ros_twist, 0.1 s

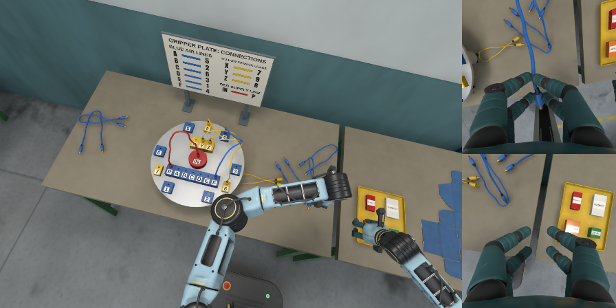R 458 -274 992, 43 2 -90, 18 -98 6, 23, tips 19 -19 131, 19 20 131, -19 20 131, -19 -20 131. L 500 -60 1061, 17 -4 -99, -22 -98 0, 0, tips 18 -4 126, 19 -18 132, -19 -12 130, -19 11 130. Base. Camera 184 225 1939, 42 3 -91, 22 -97 7

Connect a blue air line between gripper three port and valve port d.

right_twist: {linear: {x: 0.000, y: 0.000, z: 0.000}, angular: {x: 0.00, y: 0.00, z: 0.00}}
right_gripper: {position: 0.023}
right_thumb: {thumb_x: 0.000, thumb_y: 0.000, thumb_z: 0.000}
right_index: {index_x: 0.000, index_y: 0.000, index_z: 0.000}
right_middle: {middle_x: 0.000, middle_y: 0.000, middle_z: 0.000}
right_ring: {ring_x: 0.000, ring_y: 0.000, ring_z: 0.000}
left_twist: {linear: {x: 0.013, y: -0.030, z: 0.181}, angular: {x: 0.01, y: -0.12, z: -0.02}}
left_gripper: {position: 0.000}
left_thumb: {thumb_x: 0.000, thumb_y: 0.000, thumb_z: 0.000}
left_index: {index_x: 0.000, index_y: 0.000, index_z: 0.000}
left_middle: {middle_x: 0.000, middle_y: 0.000, middle_z: 0.000}
left_ring: {ring_x: 0.000, ring_y: 0.000, ring_z: 0.000}
cmd_vel: {linear: {x: 0.000, y: 0.000}, angular: {z: 0.00}}
